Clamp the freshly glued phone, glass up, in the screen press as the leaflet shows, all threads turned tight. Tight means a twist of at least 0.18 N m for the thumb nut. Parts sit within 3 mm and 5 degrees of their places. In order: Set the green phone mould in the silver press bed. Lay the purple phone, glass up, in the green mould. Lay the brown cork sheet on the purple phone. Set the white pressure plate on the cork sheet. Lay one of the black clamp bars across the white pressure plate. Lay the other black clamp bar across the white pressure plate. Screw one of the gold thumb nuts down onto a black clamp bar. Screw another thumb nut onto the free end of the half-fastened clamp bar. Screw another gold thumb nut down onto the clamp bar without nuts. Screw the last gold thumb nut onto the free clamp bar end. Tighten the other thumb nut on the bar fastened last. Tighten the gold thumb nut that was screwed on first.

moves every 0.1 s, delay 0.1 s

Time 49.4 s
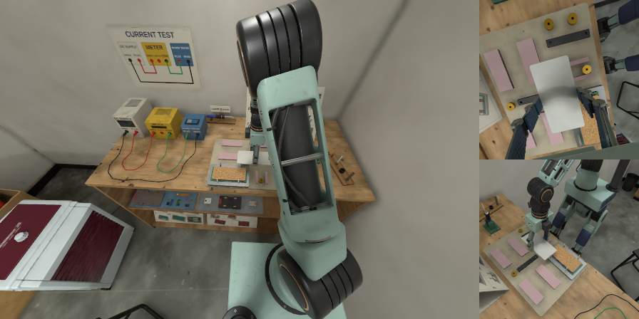C551 R515651371500600500494500400081e511521307

R453499478
R455500478
R460502480
R465504484
R477507489
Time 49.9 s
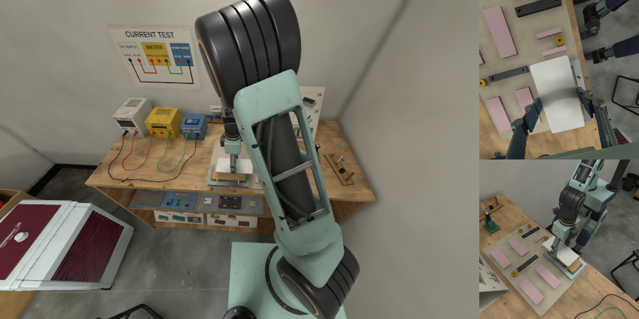C551 R493651360501600500494500400081e502519298

R488509494
R495506498
hold
hold
hold
R500508500
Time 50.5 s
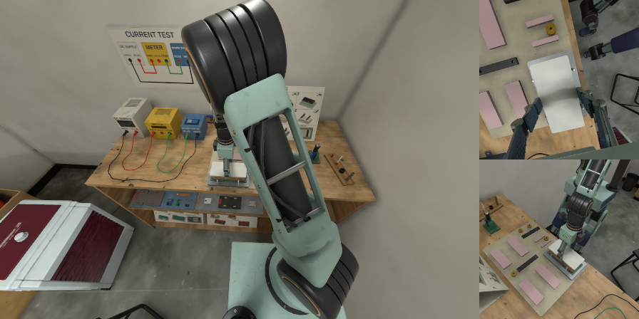C551 R486654357500600500494500400081e498520298

R500515500
R500515500
R500512500
R500508500
R500505500
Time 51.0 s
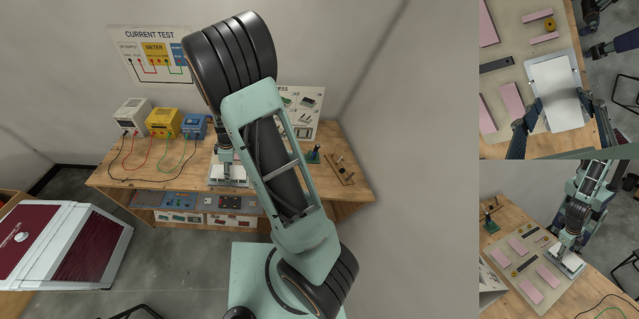C551 R486661357500600500494500400081e496523301

hold
hold
hold
R500500500500500500510
R500500500500500500509
hold
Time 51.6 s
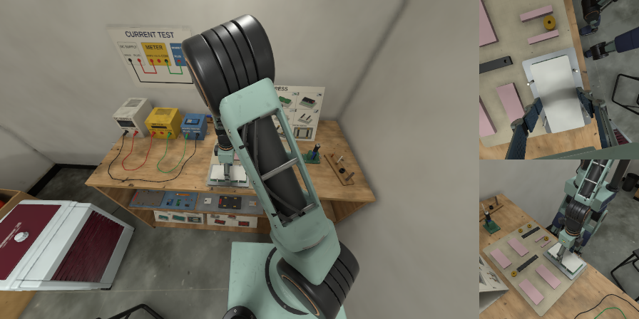C551 R486662357500600500494500400082e496524302

hold
hold
hold
R501492500500499500500
R502484500500496500460
R508480499500491500460
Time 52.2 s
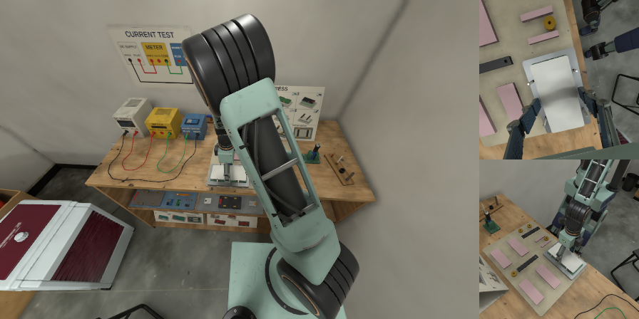C551 R487661357500600500495500400090e497523301

R515482499500486500460
R522486500500483500460
R526491499499482500468
R528495499499482500500
R530497500500482499500
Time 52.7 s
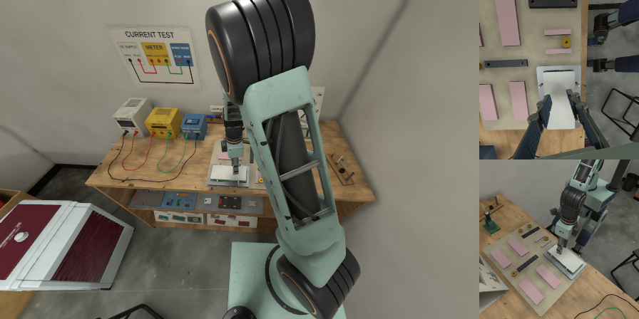C551 R495652357500600500521500402031e505517298

R529499499500482499500
R529499499500482500500
R530500499500482500500
R530500499500482500500
R529500499500482499500
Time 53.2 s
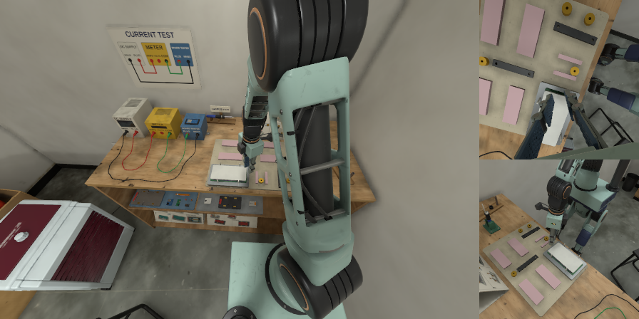C551 R511651356500600500553500415027e515514299

R529500499500482499500
R530500499500482500500
R529500499500482500500
R530501499500482499500
R529502499500482499500
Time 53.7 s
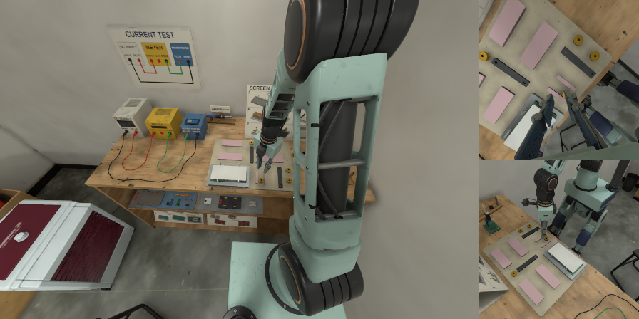C551 R527651356500600500579500438027e525513300

R529504499500481500500
R528505499500482500500
R528508499500482499500
R526511499500482499500
R521515499500484500500
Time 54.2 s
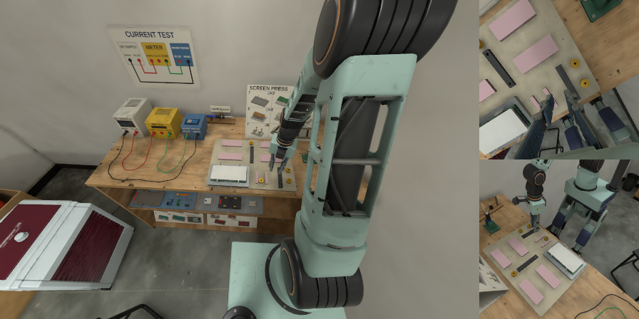C551 R541653356500600500594500465027e535514302

R515516500500486500500
R508513500500490499500
R503509500500494499500
R500505499500497500500
R500502500
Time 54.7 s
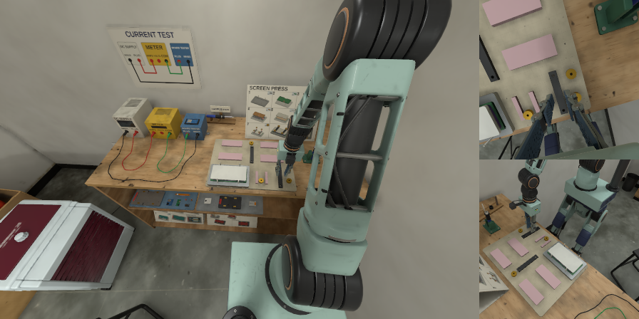C551 R550661355500600500600500491027e540517307

hold
hold
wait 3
R499507500
R498515501
R499515501
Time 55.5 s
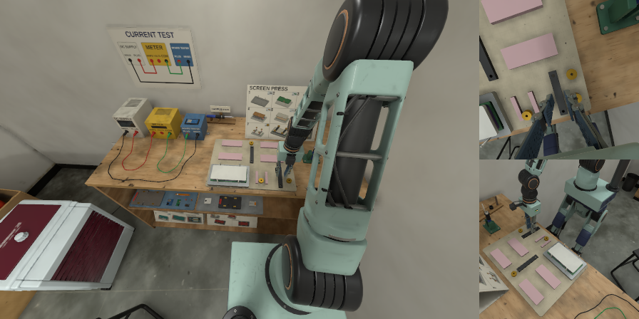C551 R549663355500600500600500492027e541518309

R500510500
hold
hold
R500500500
R500500500500500500482
hold
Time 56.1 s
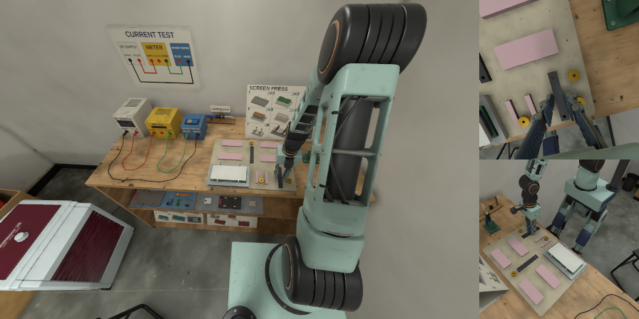C551 R549667355500600500600500492027e541521312

hold
hold
hold
hold
hold
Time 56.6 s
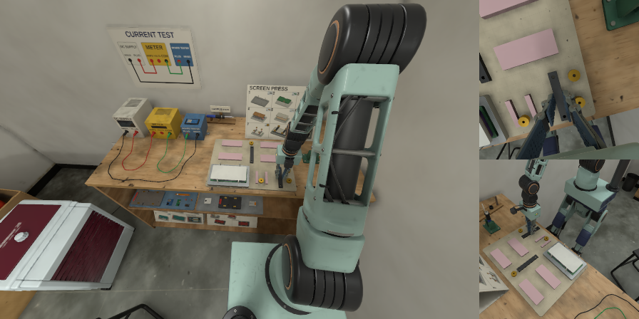C551 R549667356500600500600500492019e541521312

hold
R499490500
R496479500
R486470500
R473469501
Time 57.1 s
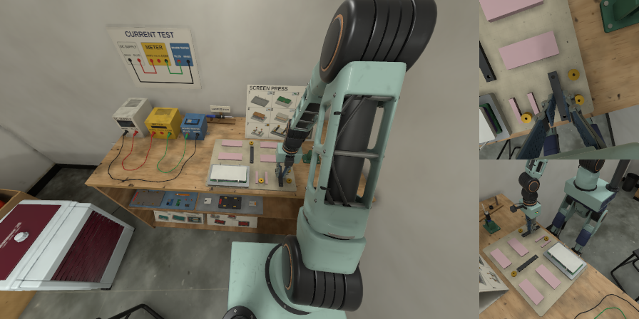C551 R548663356500600500600500492019e540518308

R461474502
R452481502499499500500
R449488502
R447493502
R446497502500499501500
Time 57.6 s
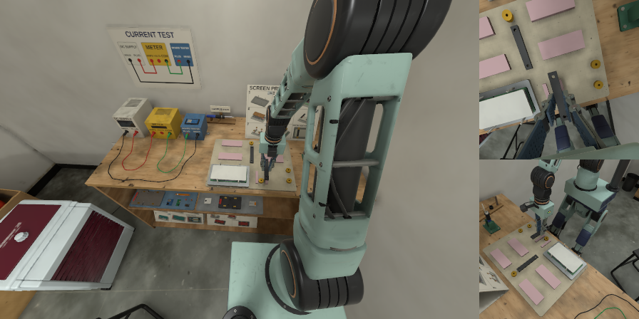C551 R527650356501600499600499493019e530513300

R446499502
R447499502
R448499502
R446500502501499501500
R447501502
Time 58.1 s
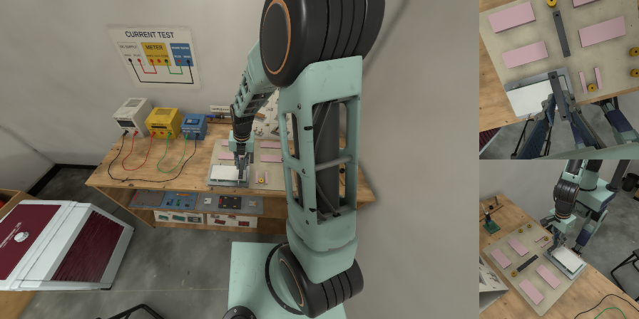C551 R501649357500600499600499493019e517515301

R452502502500499500500
R461504502
R473507501
R486509500
R494506500
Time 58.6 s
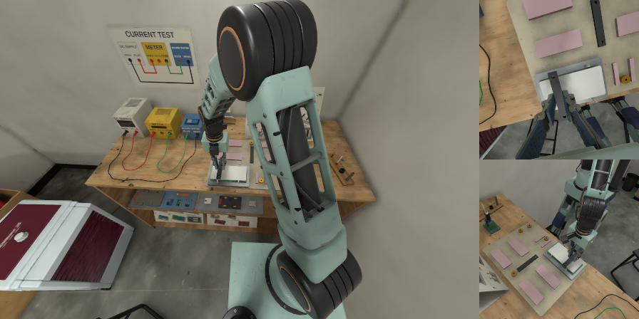C551 R475651358501600500600499495019e506520303

hold
hold
hold
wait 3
R500504501
R500509501
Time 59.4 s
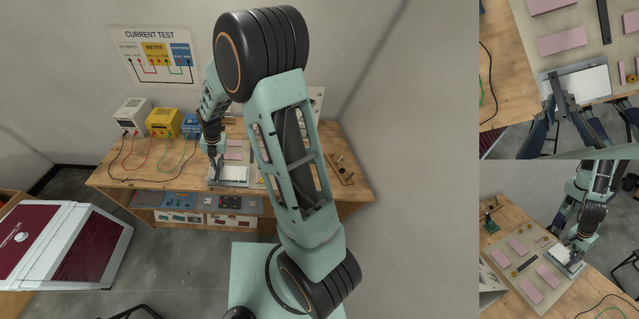C551 R474653358500600500600500495019e505521304

R499509501
R500507500
R500507500
R500507500
R500505500
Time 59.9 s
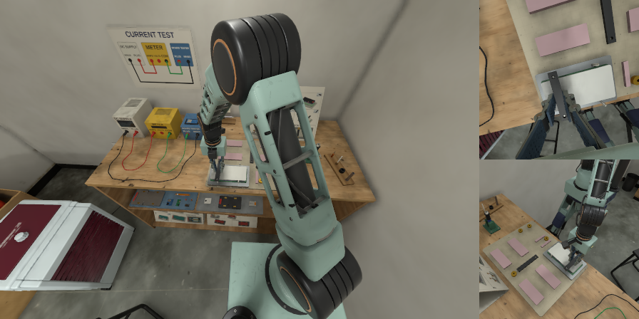C551 R474657358501600500600499495019e504523306

R500504500
hold
hold
hold
R500500500500500500510
R500500500500500500509
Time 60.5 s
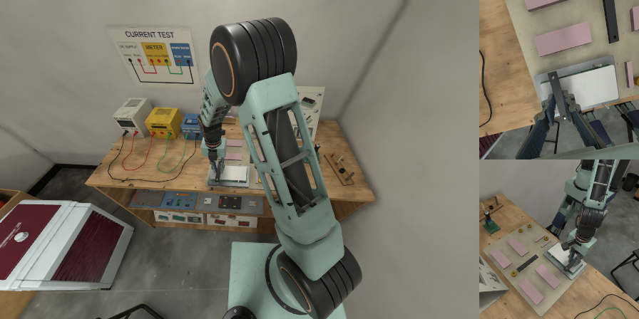C551 R474659358500600500600500495019e503524307

hold
hold
hold
hold
R502490501
R506482504
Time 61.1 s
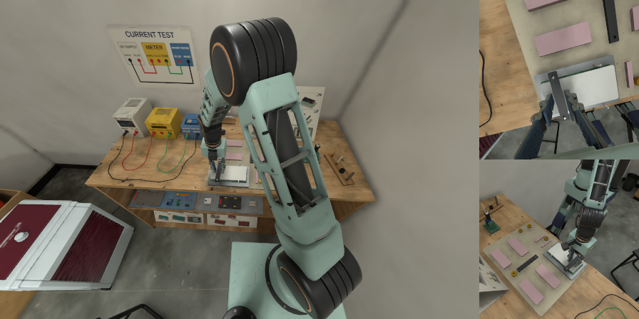C551 R474659358500600500600500495028e503524307

R518483514
R531490525
R539496532
R542499534
R542501534
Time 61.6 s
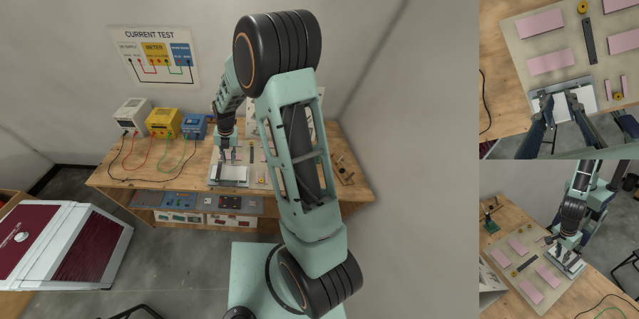C551 R488653370500600500600500495028e511522309

R543501534
R542503533
R540506532
R535513528
R528518523
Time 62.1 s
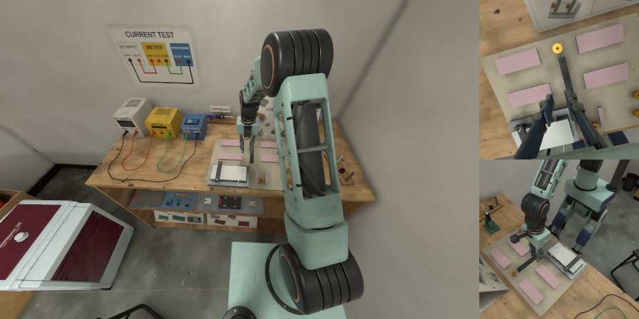C551 R510655388500600499600500495028e521529319

R516519513501499500500
R507515506
R501508502
hold
R500500500
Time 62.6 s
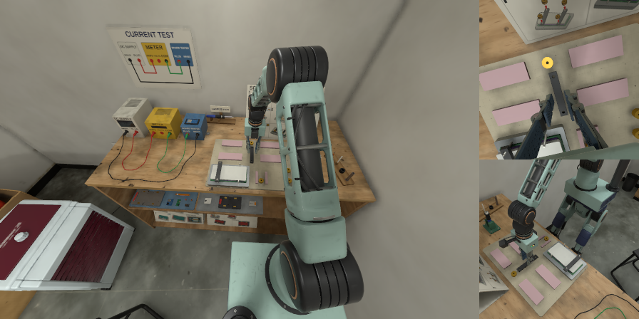C551 R516662393500600500600500496028e525536326

hold
hold
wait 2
R499507499
R498514498500501500500
R499514498
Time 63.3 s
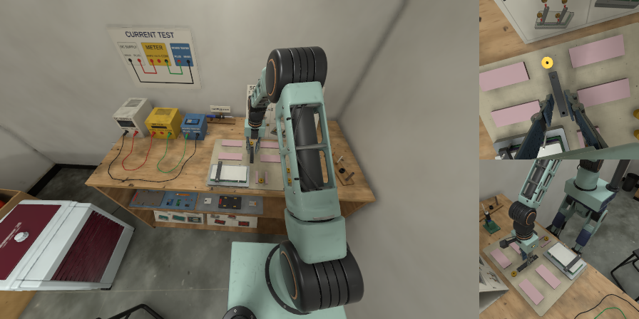C551 R516664393500600500600500495028e525536326

R500509500
R500504500
hold
hold
R500500500500500500482
hold
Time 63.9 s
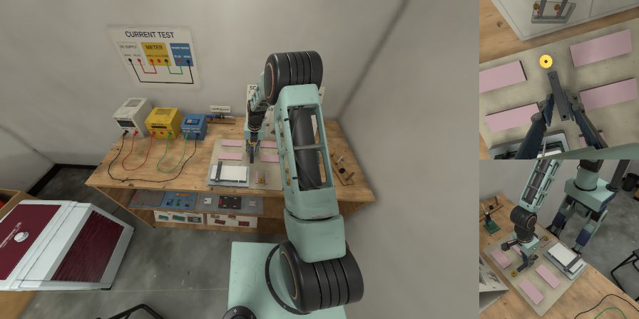C551 R516668393500600500600500495028e524538328

hold
hold
hold
hold
hold
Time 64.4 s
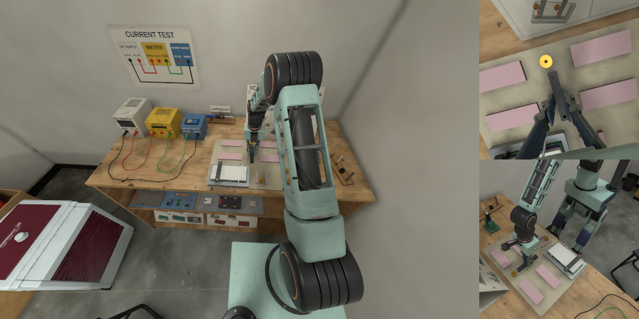C551 R516668393500600500600500495019e524538328

hold
R500490499
R499479497
R494470488
R488468477
R483473466
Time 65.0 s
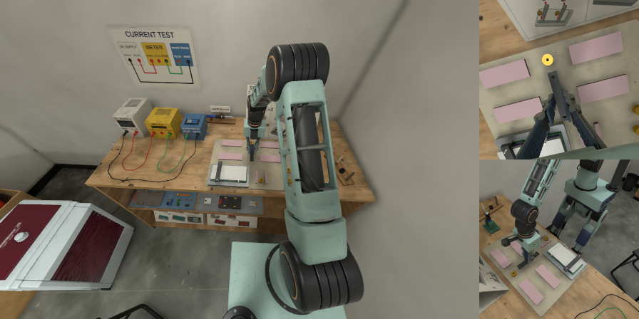C551 R515660390500600500600500495019e524533323

R480481458
R478489454
R477495455
R479499457
R482502464
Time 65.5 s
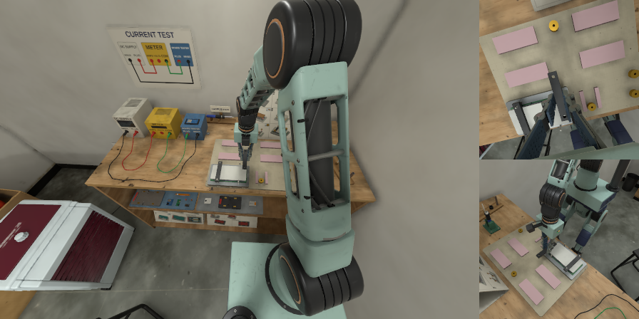C551 R505651371500600501600500495019e520518307

R488506476
R493508487
R498506495
hold
R500500500
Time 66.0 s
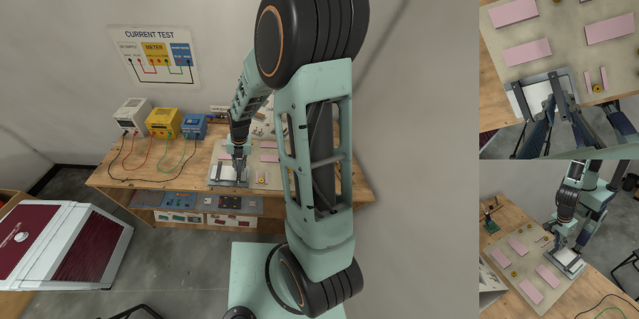C551 R499653357500600500600500495019e517516302

hold
hold
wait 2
R499504500
R499508500
R499509500
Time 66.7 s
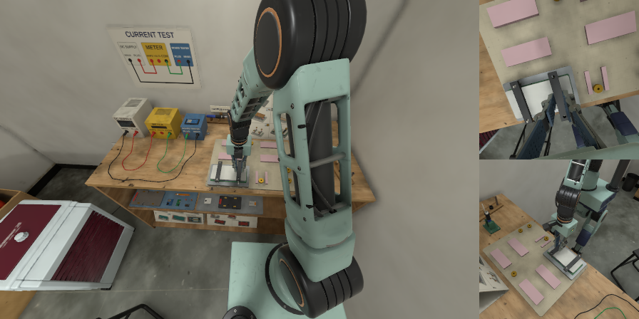C551 R498654357500600500600500495019e517516303

R500507500
R500507500
R500507500
R500506500
R500504500
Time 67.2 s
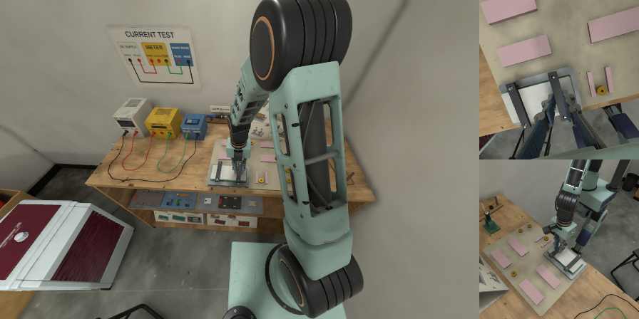C551 R498659357500600500600500495019e516518306

hold
hold
R500500500500500500510
R500500500500500500509
hold
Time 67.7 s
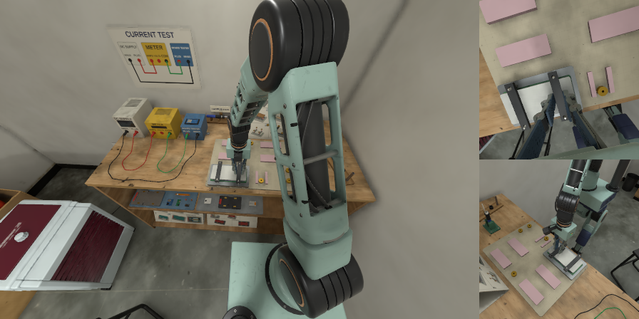C551 R498659357500600500600500495025e516519306

hold
hold
hold
R500500500500500500506
hold
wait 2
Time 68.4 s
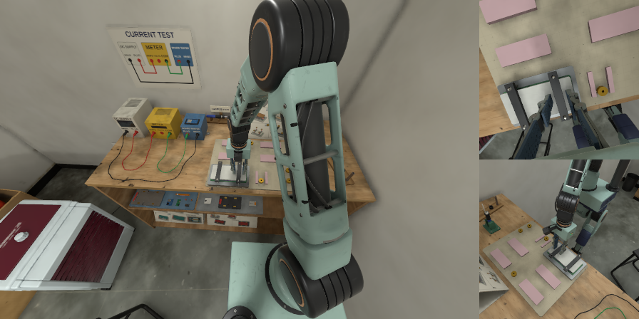C551 R498659357500600500600500495034e516519306

R500496500
R500487501500498500500
R504483511500494500500
R509486526500490500500
R512493538499486500500
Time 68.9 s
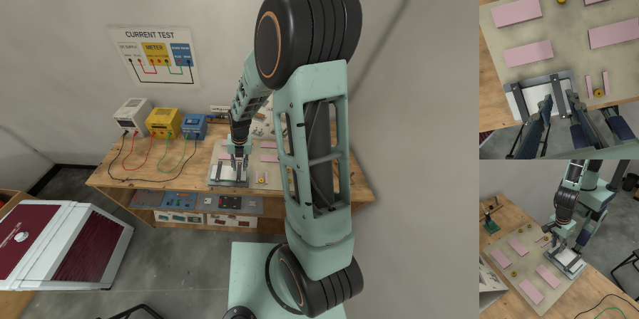C551 R499654360500600500600500501034e518517305

R514497544500484500500
R515500545500484500500
R515500546500483500500
R515500547501483500500
R515500545501484500500
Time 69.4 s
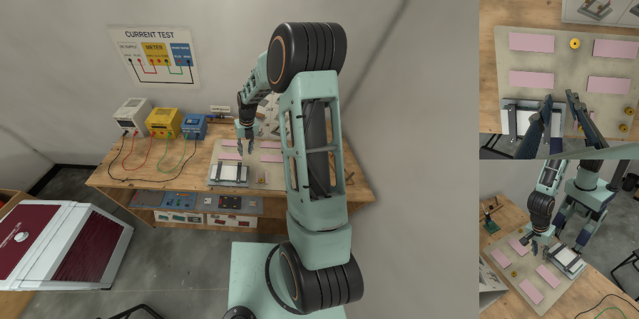C551 R506653382500600499596500528034e524526317

R514501545501484500500
R515503546501483500500
R513507542501484500500
R512512536501486500500
R507514525501489500500
